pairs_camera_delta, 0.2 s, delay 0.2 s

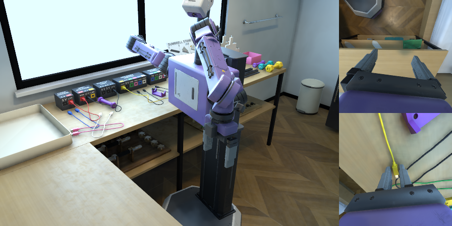R 64 -134 2006, 0 89 45, -45 -40 80, 24. L 150 127 916, 0 89 45, 51 39 -77, 94. Base. Camera 801, 0 -89 -45

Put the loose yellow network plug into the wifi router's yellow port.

R: position x=+0 y=+0 z=+0 grip=-24 | L: position x=+0 y=+0 z=+0 | base forward=+0 left=+0 turn_left=+0.0
